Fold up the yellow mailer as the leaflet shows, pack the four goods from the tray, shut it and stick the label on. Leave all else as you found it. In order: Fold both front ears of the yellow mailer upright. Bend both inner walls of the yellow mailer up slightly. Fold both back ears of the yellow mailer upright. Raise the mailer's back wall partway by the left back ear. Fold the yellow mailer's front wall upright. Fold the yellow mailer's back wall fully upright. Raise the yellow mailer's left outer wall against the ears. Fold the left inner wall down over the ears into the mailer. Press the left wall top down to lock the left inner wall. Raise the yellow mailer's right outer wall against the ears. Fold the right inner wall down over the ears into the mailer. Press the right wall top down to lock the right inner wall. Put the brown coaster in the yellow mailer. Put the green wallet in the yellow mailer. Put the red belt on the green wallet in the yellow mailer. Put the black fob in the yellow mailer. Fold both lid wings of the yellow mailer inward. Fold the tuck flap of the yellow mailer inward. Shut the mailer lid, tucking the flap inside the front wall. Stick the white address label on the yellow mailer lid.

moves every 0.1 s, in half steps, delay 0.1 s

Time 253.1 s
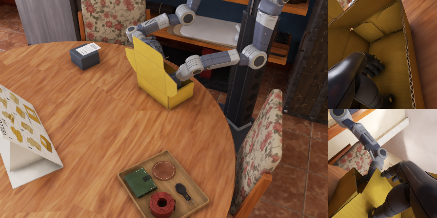C543 R498733587530558425551423461083t514499625i521594627m504600625r487597621l472597606e534706655 L514757554500600500591500458055t516488624i521414625m504422625r488419621l473416609e609710564

R508512488534502526500
R508514486541504532500l500499500
R509518484544504535500
R508522486543506537500t500501500m500499500
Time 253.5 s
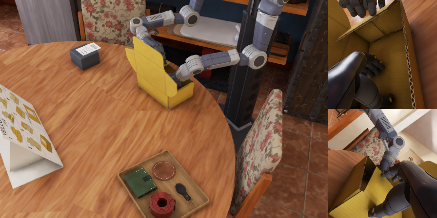C543 R499736585513582444564449442079t515502626i520594628m504599625r487596621l472596606e539708657 L514757554500600500591500458055t516488624i521414625m504422625r488419621l473416609e609710564

R506524485543510537500t500502500i500502499
R504526485545514538500t500503500m500499500
R504528487543516537500t500504500i500501499m500499500
R501530490540516536500t500505500i500501499m500498500r500499500
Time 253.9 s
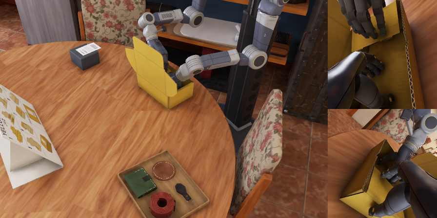C543 R499742583485595474567491427076t515504626i520592628m504599625r487596621l472596606e545709657 L514757554500600500591500458055t516488624i521414625m504422625r488419621l473416609e609710564

R498530493536514533500t500505500i500501499m500498500l500500501
R495526495530512527500t500506500i500500499m500497500r500498500
R495522496523510521500t500507500i500500499m500497500l500499501
R496520499515506513500t501509500i500499499m500497500r500498500l500498501
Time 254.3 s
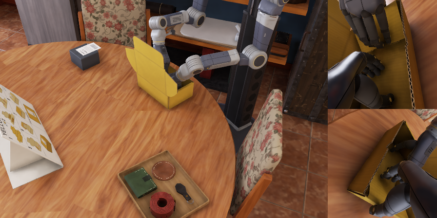C543 R498747583462593500558524422070t515507626i520589628m504596625r487595621l472596606e547710657 L515757554500600500591500458055t516488624i521414625m504422625r488419621l473416609e609710564

R496518501509504507500t501511500i500499499m500497500
R497518503t501512499i500499498m500497500r500498500l500498501
R497516503501498498500t501513499i500498498m500497500r500498500l500498501
R496516505497498495500t502514499i500495498m500496500r500497500l500497501
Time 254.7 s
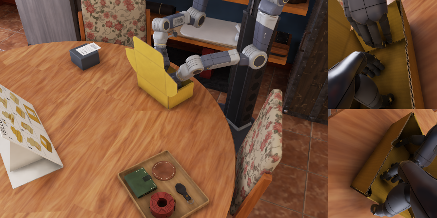C543 R497749584457590506554531422063t514511625i520587628m504592625r487593621l472594607e547710657 L515757554500600500591500458055t516488624i521414625m504422625r488419621l473416609e609710564

R496514507494496492500t502516498i500489498m500492499r500493500l500494502
R496512507489494488500t502516497i500485498m500490499r500491500l500493501
R496510507483494487500t502517496i500484497m500489499r500490500l500491501
R493508509482492484500t502519495i500483497m500488499r500489500l500489500
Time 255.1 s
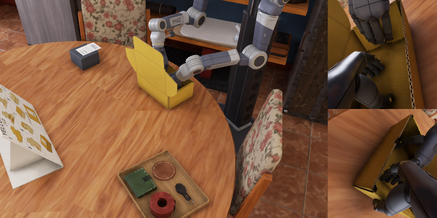C543 R496750585463593499558522422043t515523624i520578626m504583624r487585621l472586609e548710657 L515757554500600500591500458055t516488624i521414625m504422625r488419621l473416609e609710564

R493508509480492482500t502520495i500486498m500489499r500490500l500490500
R495508509480490482500t502521494i500488498m500491499r500491500l500492500
R496508507482488482500t502521494i500490498m500493499r500493500l500494500
R497506503482488482500t503521493i500490497m500493499r500494500l500494500
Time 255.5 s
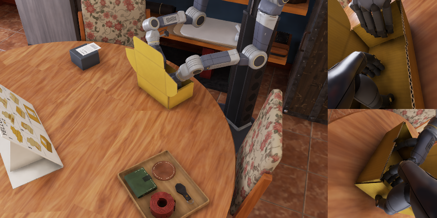C543 R495751587474595483564504424022t514532622i520567624m504570623r487573621l472574610e548710659 L514757554500600500591500458055t516488624i521414625m504422625r488419621l473416609e609710564

R497506503482486482500t504521493i500487496m500494499r500495500l500495500
R497506503482484482500t504521493i500484496m500494500r500496500l500496500
R498506501484484483500t504522492i500483495m500493498r500497500l500497500e472494502
R500506500487488486500t503522492i500482495m500492498r500497500l500497500
